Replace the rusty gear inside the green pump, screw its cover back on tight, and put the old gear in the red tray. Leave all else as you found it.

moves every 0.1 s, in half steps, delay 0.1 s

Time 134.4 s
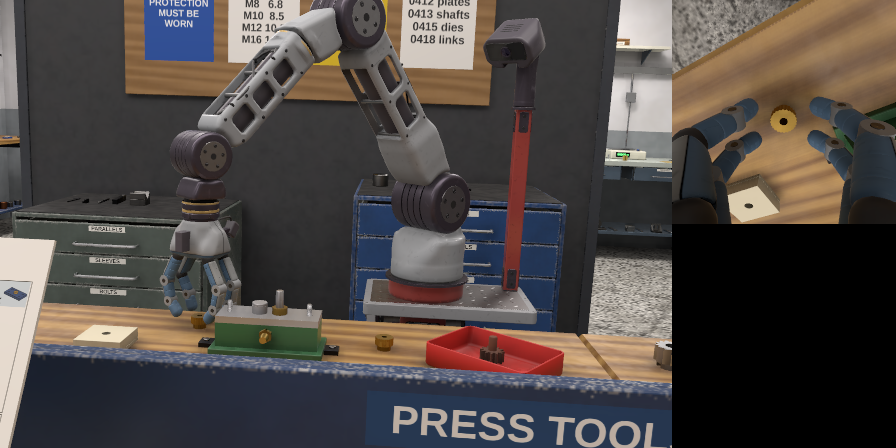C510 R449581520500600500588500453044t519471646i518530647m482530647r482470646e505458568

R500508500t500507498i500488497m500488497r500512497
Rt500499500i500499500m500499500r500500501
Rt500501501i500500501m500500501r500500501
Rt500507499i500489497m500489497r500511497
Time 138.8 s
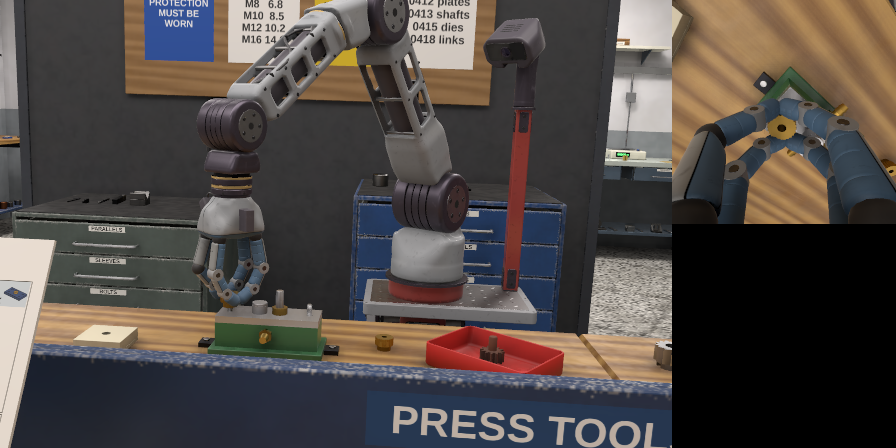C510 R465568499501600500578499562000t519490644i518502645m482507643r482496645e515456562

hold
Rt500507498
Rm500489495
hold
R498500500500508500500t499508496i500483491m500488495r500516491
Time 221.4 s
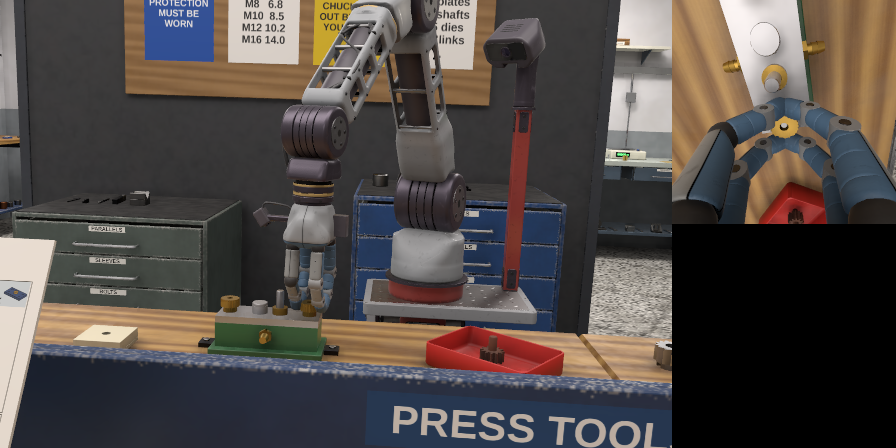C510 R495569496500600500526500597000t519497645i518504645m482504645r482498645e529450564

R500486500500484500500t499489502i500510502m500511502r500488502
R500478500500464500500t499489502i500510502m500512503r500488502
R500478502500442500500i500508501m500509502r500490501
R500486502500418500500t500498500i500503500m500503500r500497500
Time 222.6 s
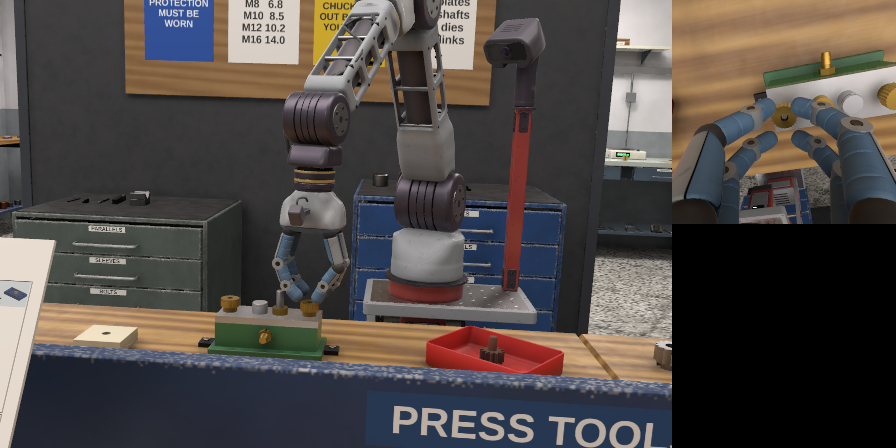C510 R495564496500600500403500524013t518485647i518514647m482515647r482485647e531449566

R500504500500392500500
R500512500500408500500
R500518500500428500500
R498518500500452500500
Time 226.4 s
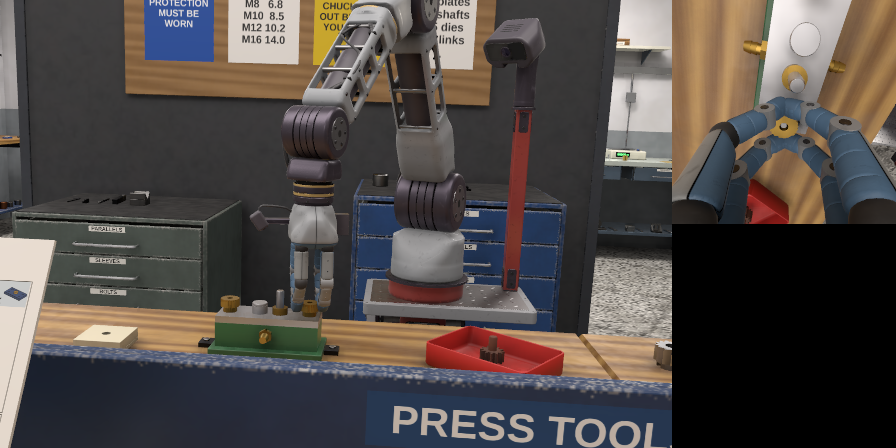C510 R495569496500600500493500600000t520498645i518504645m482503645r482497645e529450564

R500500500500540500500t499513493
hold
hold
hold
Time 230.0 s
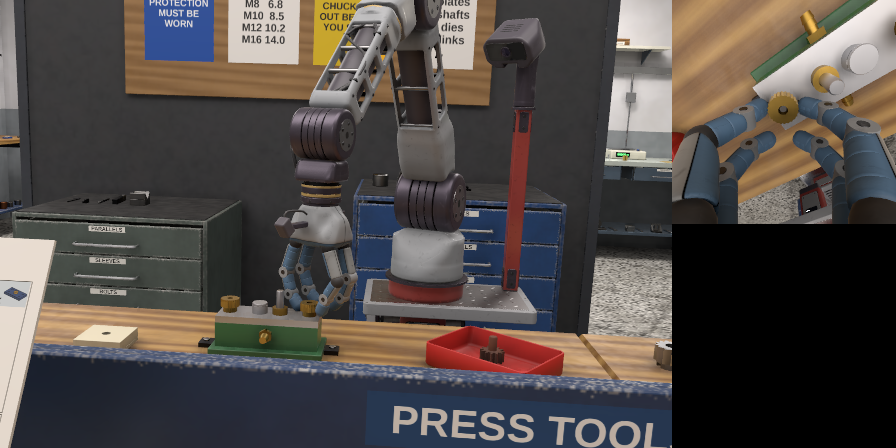C510 R497570500500600500420500560026t518479646i518521647m482516646r482484646e531449566

Rm500496500r500504500
Rm500496500r500504500
Rm500496500r500504500
Rm500495500r500505500
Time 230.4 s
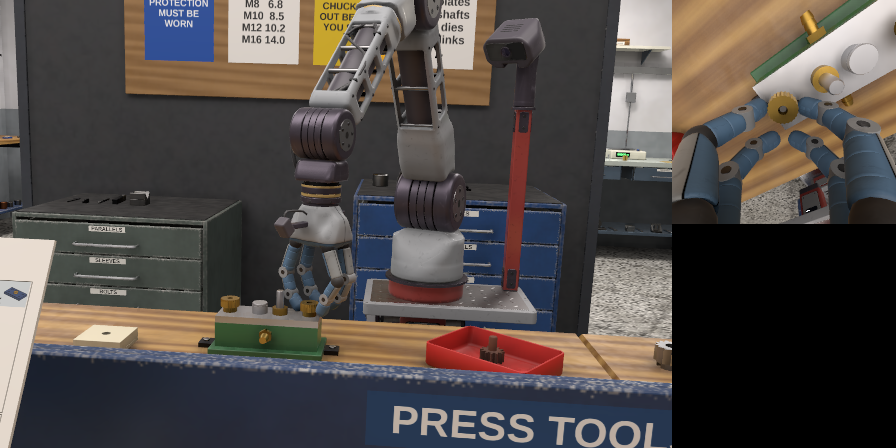C510 R497570500500600500420500560027t518478646i518520647m482511646r482489646e531449566

Rm500495500r500505500
Rm500495500r500505500
Rt500514495i500478491m500482490r500518490
Rt500528486i500460477m500464473r500536473
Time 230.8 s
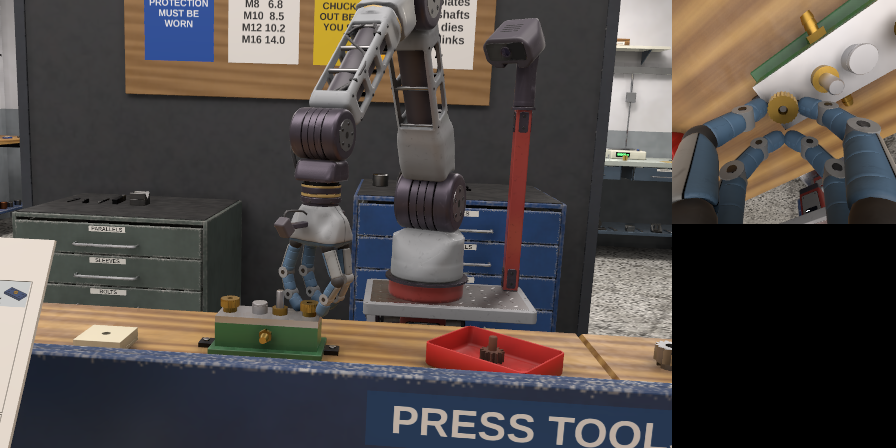C510 R497570500500600500420500560027t518478646i518521647m482507647r482493647e531449566

Rt500536479i500450463m500455458r500545458
Rm500456460r500544460
Rt500535479i500451464m500456460r500544460
R502498498500508500500
R502498498500516500500
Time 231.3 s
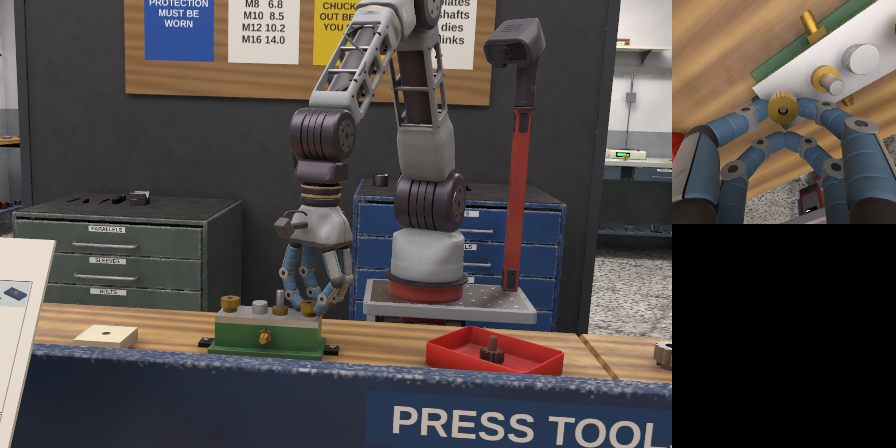C510 R497570500500600500420500560020t518482645i518518646m482504645r482496645e531449566

R502498498500516500500
R502498498500514500500
R502498498500520500500
R504498498500526500500
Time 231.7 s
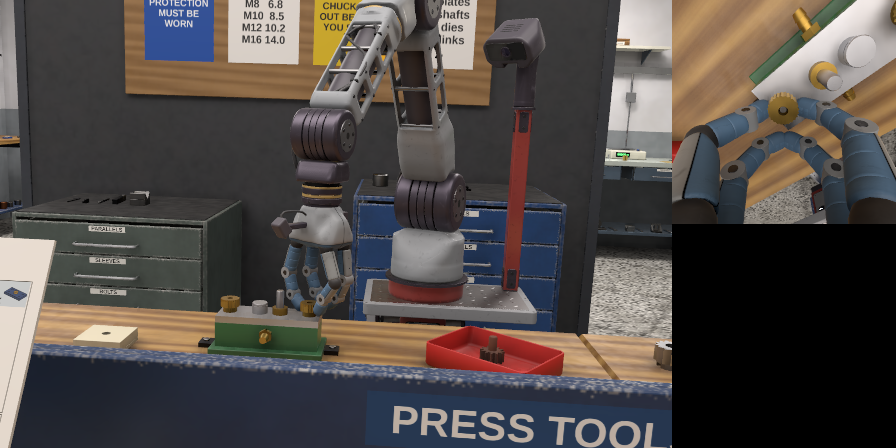C510 R498570500500600500426500567020t518482645i518518646m482504645r482496645e531449566

R504498496498530500500
R504498496498530500500
R504498496500530500500
R502498496500530500500
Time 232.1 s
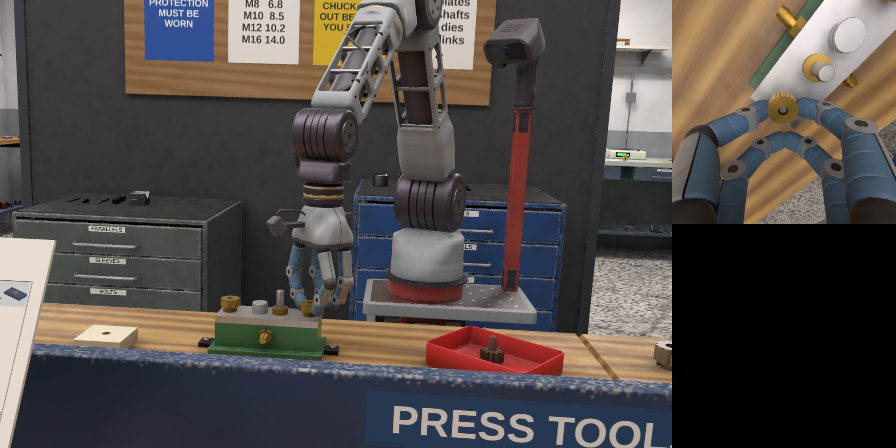C510 R498570499500600500441500580020t517482645i518518646m482504645r482496645e531449566

R502498496500532500500
R502498496500532500500
R502498496500530500500
R502498496500530500500
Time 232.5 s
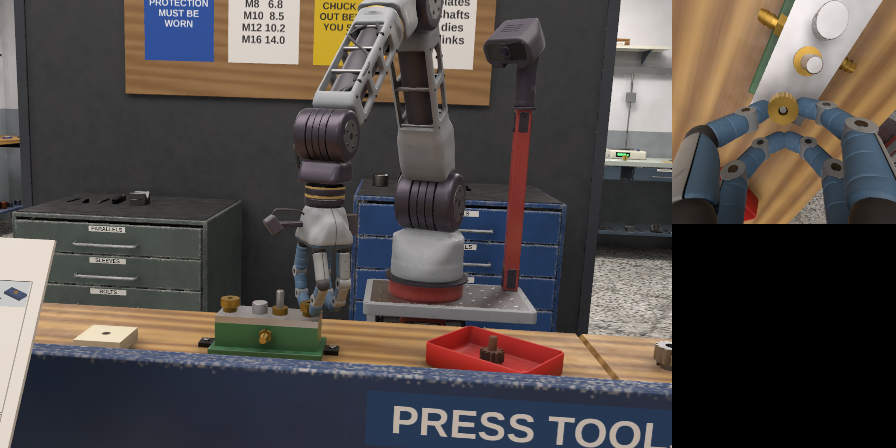C510 R499570498500600500463500593020t517482645i518518646m482504645r482496645e531449565

R502498496500524500500
R502498498500516500500
R502498498498512500500
R498498498498510500500
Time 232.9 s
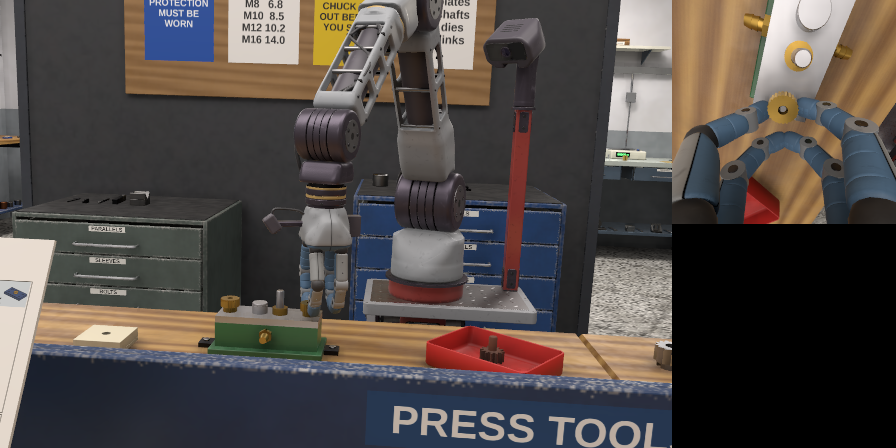C510 R500570497500600501478499598020t517482645i518518646m482504645r482496645e531449564

R498498498500510500500t502534480i499451463
R498498498500512502500i499451464
R496498496500520502500i499451464
R496498496500526500500i499451464
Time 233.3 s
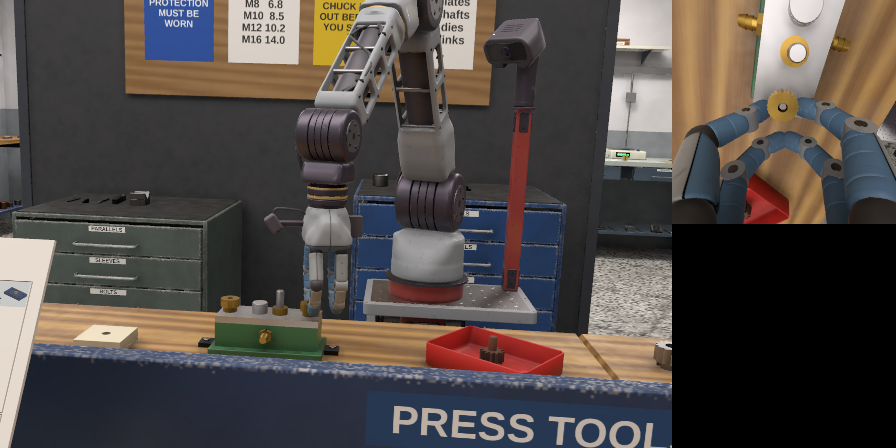C510 R500570497500600501486499599019t518482645i518517646m482504645r482496645e532449564

R497498494498530500500i499451464
R495498494498530502500i499451464
R494498496500524502500i499451464
R494498498500516500500i498451464
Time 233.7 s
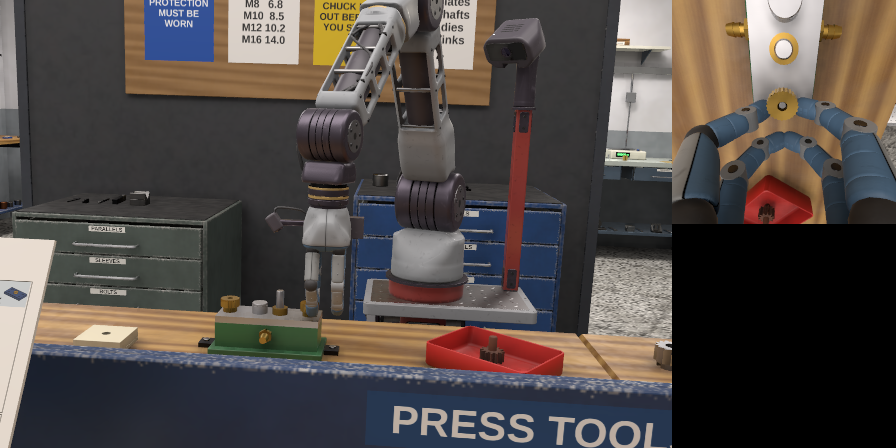C510 R500570496500600500503500600019t518482645i518517646m482504645r482496645e532450564

R500500500500496500500i498451464
Ri498451464
Ri498452464
Ri498453465
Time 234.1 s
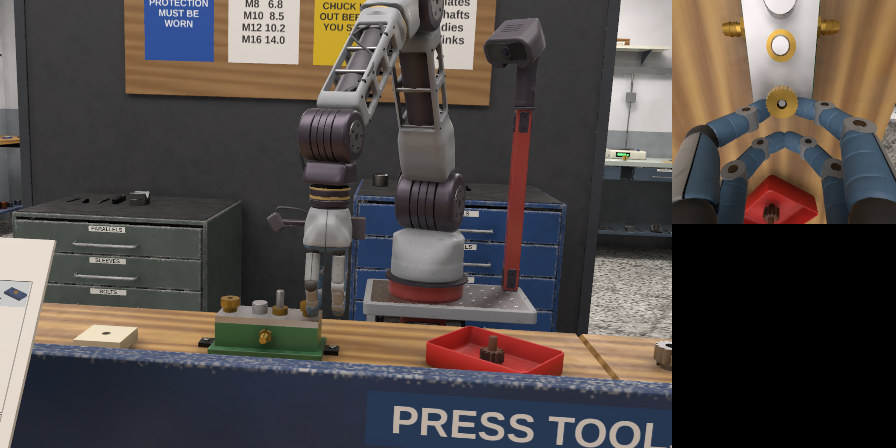C510 R501570496501600501507499600017t518482645i518516645m482504645r482496645e532450564

Ri498453465
R500500500500500500500i498453465
Ri498453465
Ri498456466
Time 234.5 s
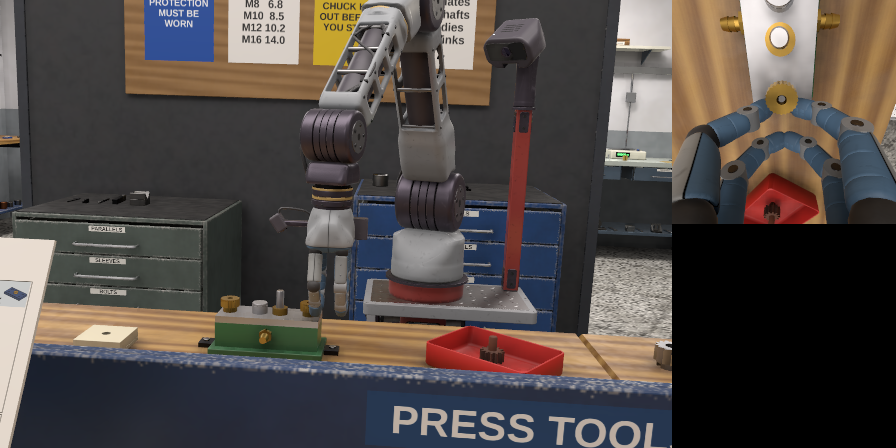C510 R502570496501600501508499600012t519485644i518512645m482504645r482496645e532450564

hold
Rt500523486i500465473m500454459r500546459
hold
R478496498t501511497i500478488m500467478r500533478
R476496498498498502500t501473511i500521510m500513506r500487506
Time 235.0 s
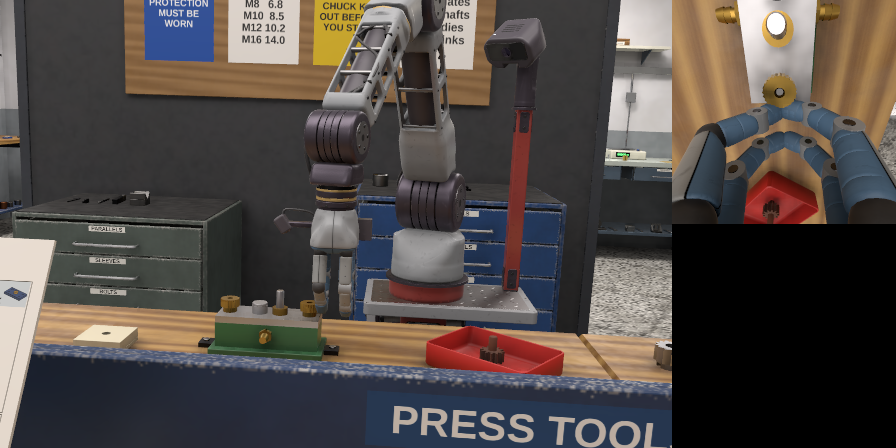C510 R504570496501600501508499600000t517494641i518504641m482504645r482496645e533450564

R476498498t501438507i500558509m500562505r500439505
Rt501434501i500570502m500570500r500430500
R494504501t501459494i500564491
R498502502t501484495i500531491
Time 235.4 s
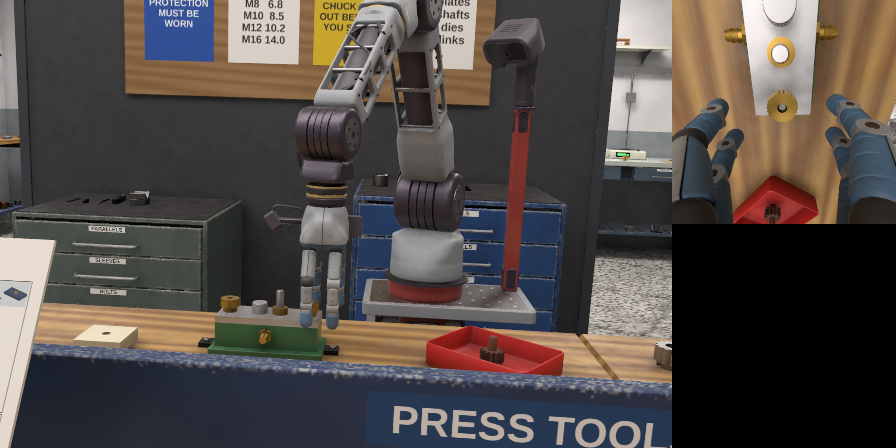C510 R500570496501600500508500600114t518432649i518561651m482562651r482438651e531450564

Rt500496498i500505497m500507497r500493497
R500496500i500495502
R500482500t500502501i500496502
R500462500
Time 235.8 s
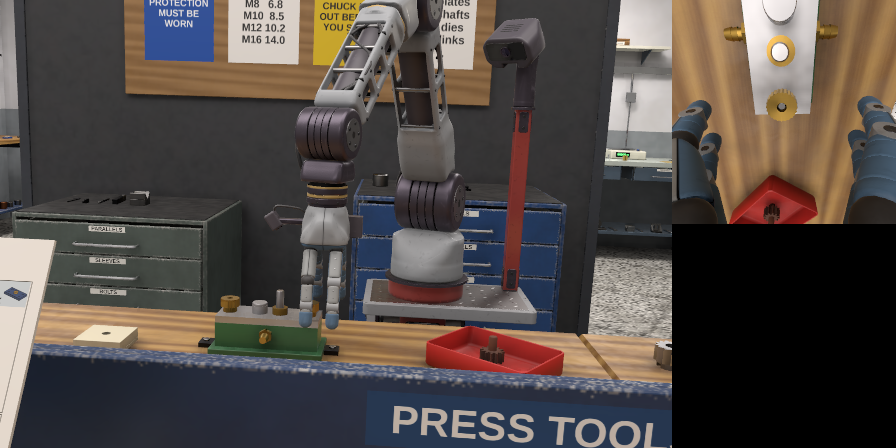C510 R500569496501600500508500600126t518424646i518576646m482575647r482425647e531450564

R500442500i500498500
R500426500t500501500m500499500r500501500
R500418500
R500420500
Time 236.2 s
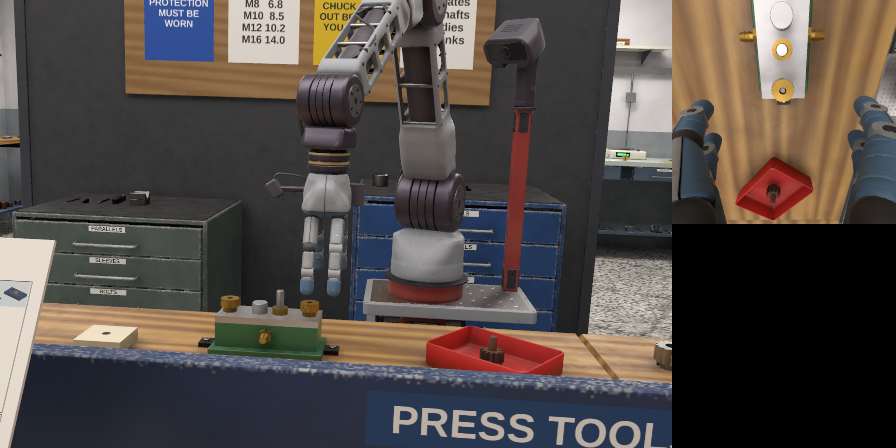C510 R500555496500600500507500600126t518426647i518574647m482574647r482426647e534447570

R500434500
R500454500
R500476500
R500492500
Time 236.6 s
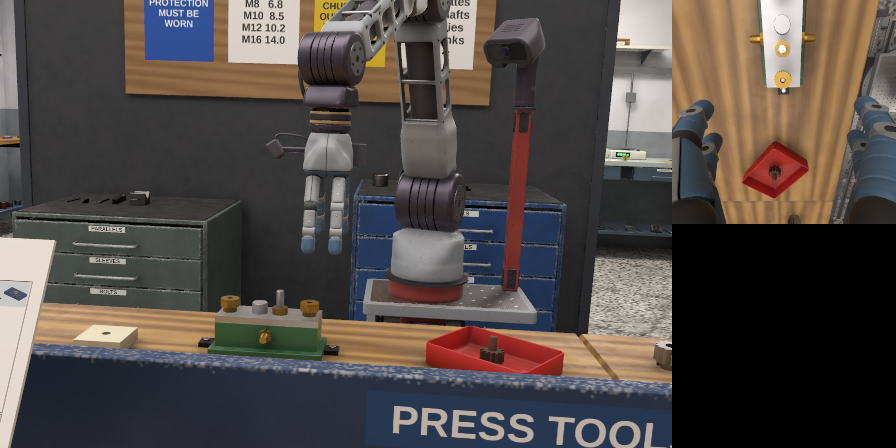C510 R500543496500600500507500600126t518426647i518574647m482574647r482426647e537444575

hold
hold
hold
hold
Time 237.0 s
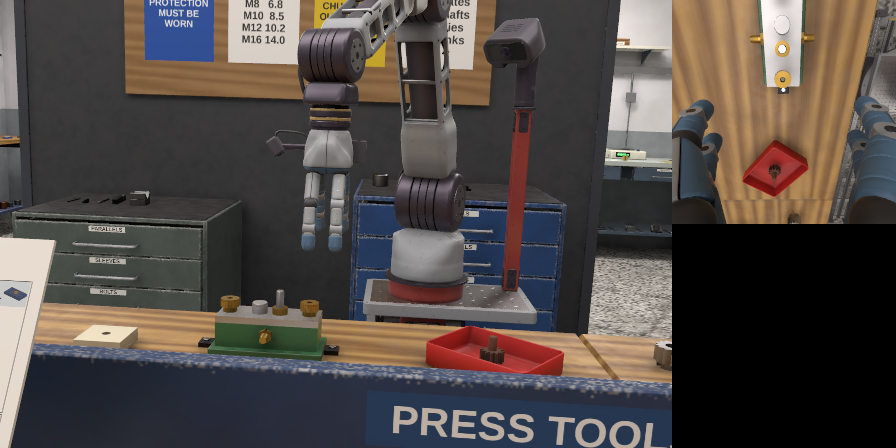C510 R500542496501600500507500600126t518426647i518574647m482574647r482426647e537444575

hold
hold
hold
hold
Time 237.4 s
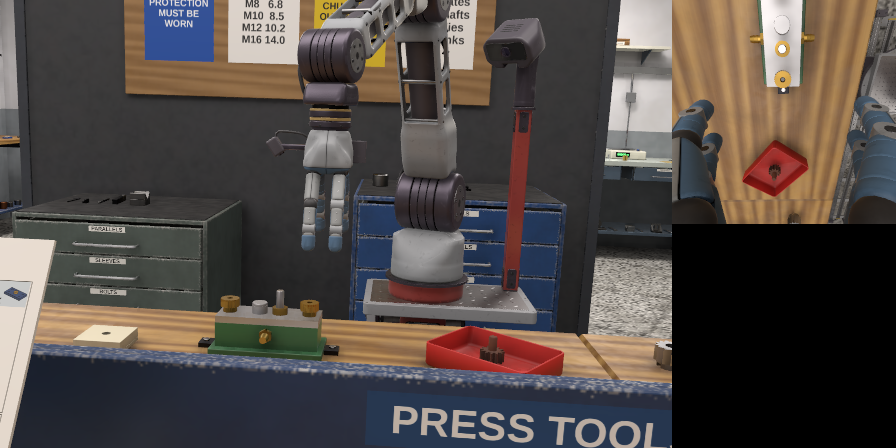C510 R500542496501600500507500600126t518426647i518574647m482574647r482426647e537444575

done
